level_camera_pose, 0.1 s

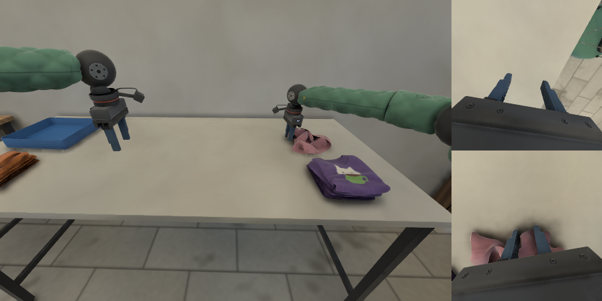R 318 424 811, 0 100 -1, -6 1 100, 30. L -328 278 498, 0 100 0, 6 0 -100, 61. Base. Camera 442, 0 53 85, 100 0 0
R579606453500600499494501600030 L418570375500600500506500400061 B500500500

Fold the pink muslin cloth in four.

R579606453500600500494500600020
